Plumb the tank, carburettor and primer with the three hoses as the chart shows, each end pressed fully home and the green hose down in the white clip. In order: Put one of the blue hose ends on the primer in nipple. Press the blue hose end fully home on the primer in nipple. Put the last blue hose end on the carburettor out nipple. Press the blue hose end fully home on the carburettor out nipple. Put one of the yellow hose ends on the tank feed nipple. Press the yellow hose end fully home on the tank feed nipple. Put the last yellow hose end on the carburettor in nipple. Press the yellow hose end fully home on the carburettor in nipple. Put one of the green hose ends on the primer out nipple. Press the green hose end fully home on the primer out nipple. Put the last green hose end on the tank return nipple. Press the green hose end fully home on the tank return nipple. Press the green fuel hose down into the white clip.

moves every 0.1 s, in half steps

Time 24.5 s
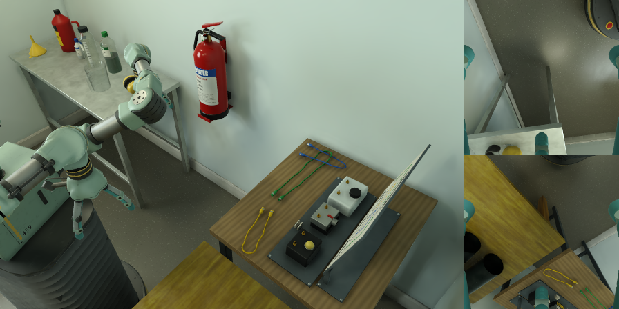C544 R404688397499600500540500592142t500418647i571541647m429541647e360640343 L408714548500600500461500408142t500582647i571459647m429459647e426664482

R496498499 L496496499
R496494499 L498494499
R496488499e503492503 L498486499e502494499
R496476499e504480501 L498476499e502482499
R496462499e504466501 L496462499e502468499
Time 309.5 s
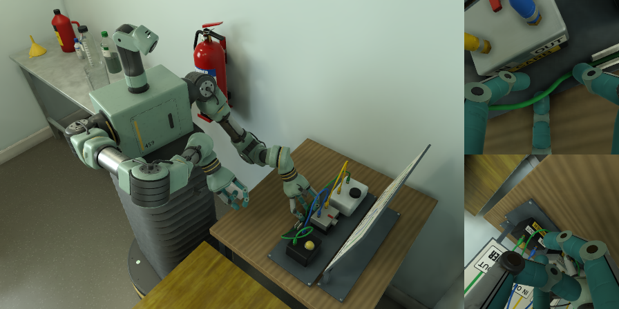C544 R495736434547580462542518589025t500528603i510505646m480511646e442663397 L559766453545583468438503422036t500545647i520488647m492495646e508757525

hold
hold
hold
L498494501e493504488
L498490501e487506480
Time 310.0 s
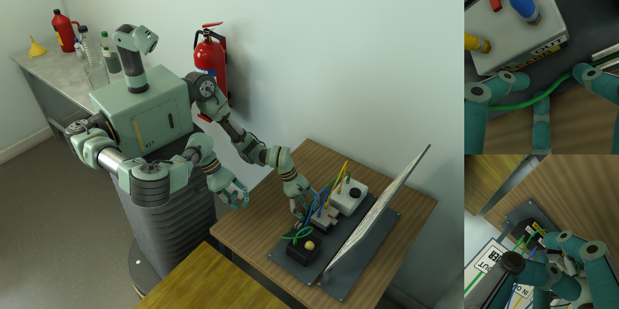C544 R495736434547580462542518589025t500528603i510505646m480511646e442663397 L559766453545583468438503422036t500545647i520488647m492495646e508757525

L498486499e483508472
L498484499e485506471
L498484499e485504471
L496486501e486504474
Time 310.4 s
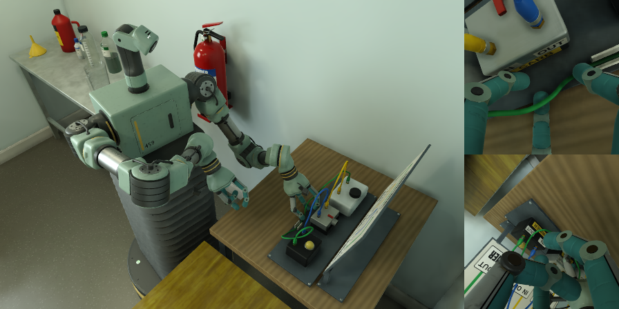C544 R495736434547580462542518589025t500528603i510505646m480511646e442663397 L559764453545583468438503422036t500545647i520488647m492495646e505758520

Le491502481
hold
hold
hold
hold
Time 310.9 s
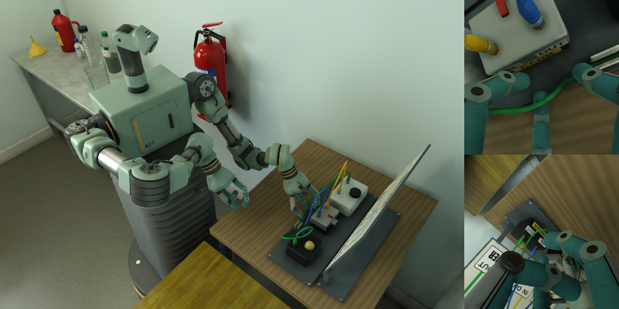C544 R495736434547580462542518589025t500528603i510505646m480511646e442663397 L559763453545583468438503422036t500545647i520488647m492495646e504759518

L498502501505498497500
L499506504508498494500
L499510504510498492500
L499510504508498494500e489504493
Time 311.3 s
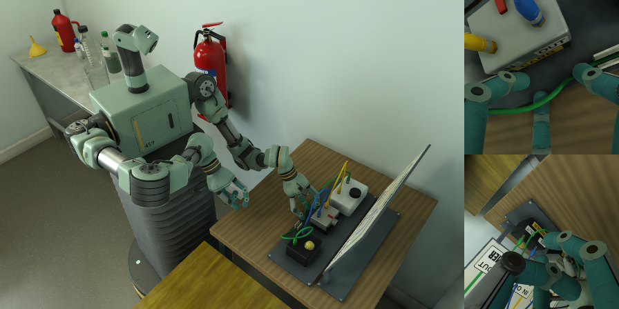C544 R495736434547580462542518589025t500528603i510505646m480511646e442663397 L559765454547583471439508421036t500545647i520488647m492495646e503759518

L501506504e485506488
L504502507e486506490
L509500513
L510500515
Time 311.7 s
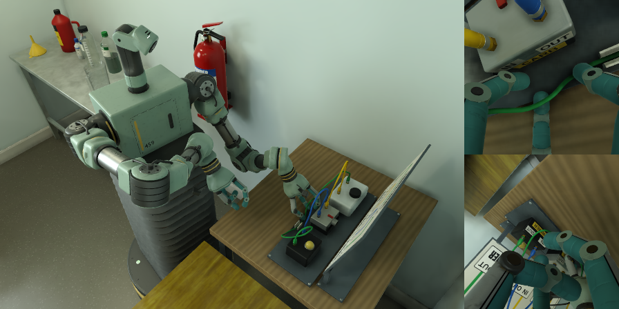C544 R494736434547580462542518589025t500528603i510505646m480511646e442663397 L560766455548583473439510421036t500545647i520488647m492495646e501760517

L510500515
L510500515
L512498516
L512498516
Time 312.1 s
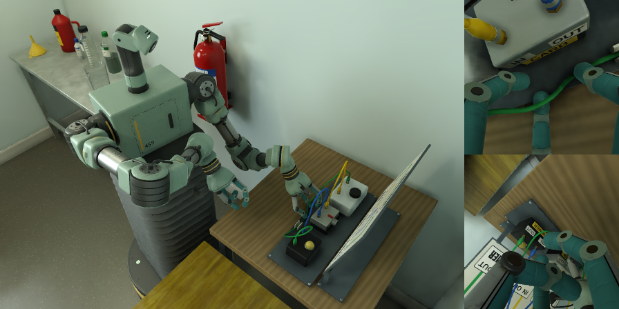C544 R494736434547580462542518589025t500528603i510505646m480511646e442663397 L562766457548583472439509421037t500547647i520488647m492495646e502760519

L512498516
L509500513
L506500510
hold
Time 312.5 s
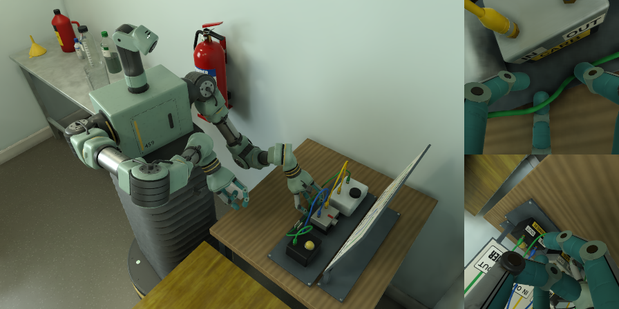C544 R494736434547580462542518589025t500528603i510505646m480511646e442663397 L564766459548583472439509421037t500547647i520488647m492495646e503759521

hold
L499498502502498499500
hold
hold
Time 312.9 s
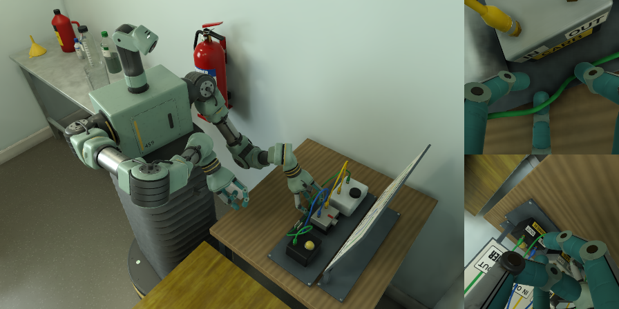C544 R494736434547580462542518589025t500528603i510505646m480511646e442663397 L564766459548583473439509421037t500547647i520488647m492495646e503759521

hold
L498494501
L498490501
L498486499
L498484499
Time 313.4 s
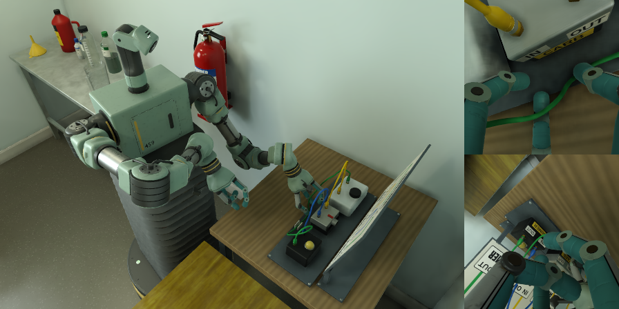C544 R495736434547580462542518589025t500528603i510505646m480511646e442663397 L564765460549583473440510421036t500546647i520488647m492495646e503759520

L496482499
L496484499
hold
hold
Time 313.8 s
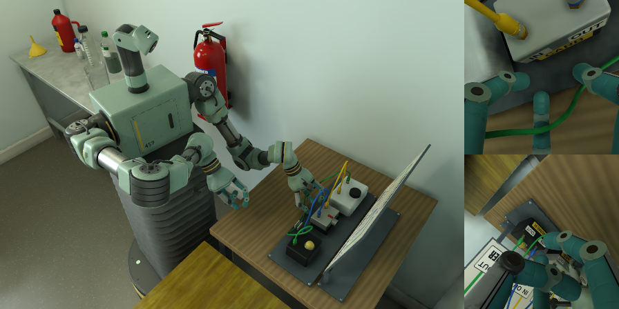C544 R495736434547580462542518589025t500528603i510505646m480511646e442663397 L564763459549583474440510421036t500545647i520488647m492495646e503759518

hold
hold
L498494501
L496492501498500499500
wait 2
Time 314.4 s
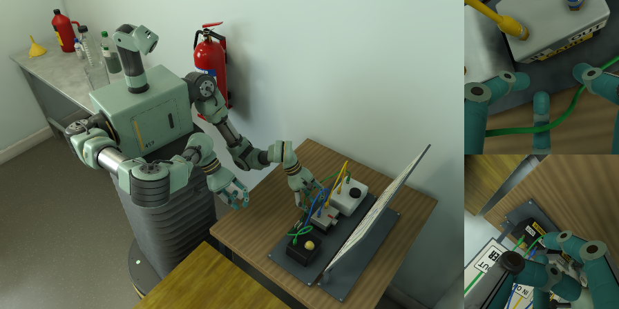C544 R495736434547580462542518589025t500528603i510505646m480511646e442663397 L564762459549583473440510421036t500545647i520488647m492495646e503759518

hold
L498496499m490494501
Lm485492500
Lm485491500
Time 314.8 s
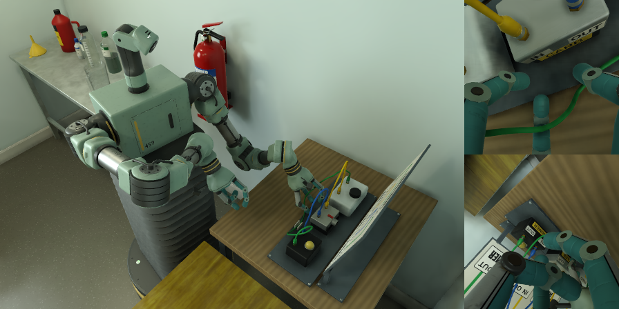C544 R495736434547580462542518589025t500528603i510505646m480511646e442663397 L564762459549583473440510421042t500545647i520488647m485491647e503759518

Lm486492500
L498496501
hold
hold
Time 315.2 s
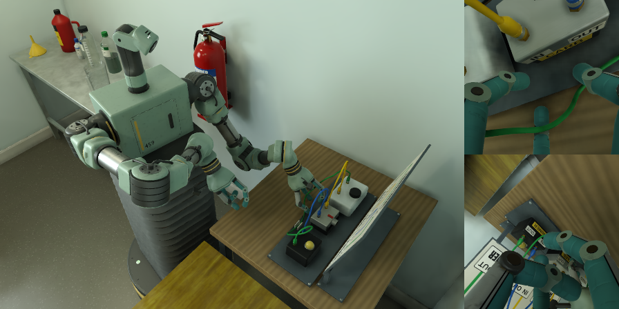C544 R495736434547580462542518589025t500528603i510505646m480511646e442663397 L564762459549583473440510421052t500545647i520488647m472483647e503759518

hold
hold
L496494501498502501500
L491492502495502503500
L487486503493504504500
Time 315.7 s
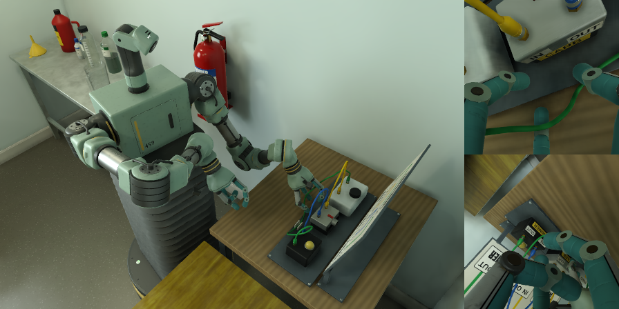C544 R495736434547580462542518589025t500528603i510505646m480511646e442663397 L563762459548583471439508421052t500545647i520488647m471483647e503759518

L482482504488504507500
L480478505485506508500
L478478504483506508500
L478478504485506508500
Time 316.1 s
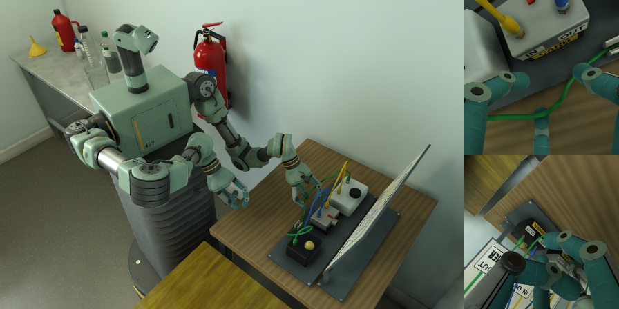C544 R495736434547580462542518589025t500528603i510505646m480511646e442663397 L560759460543582463436498423052t500545647i520488647m471483647e501760518

L478478504485506508500
L478476504485506510500
L478476504483506510500
L478478504483506510500
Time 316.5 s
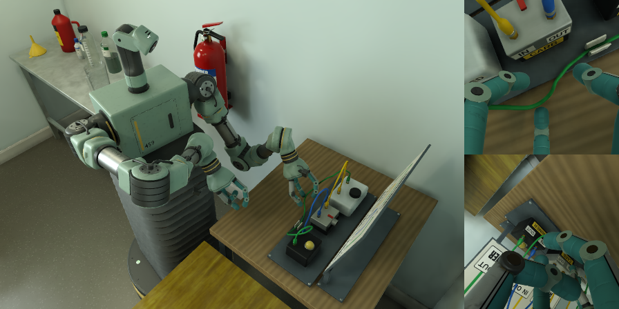C544 R495736434547580462542518589025t500528603i510505646m480511646e442663397 L557755460537580453434487426052t500545647i520488647m471483647e501760519

L478478504483506508500
L478478504483506508500
L478478504483508508500
L478478504485512508500
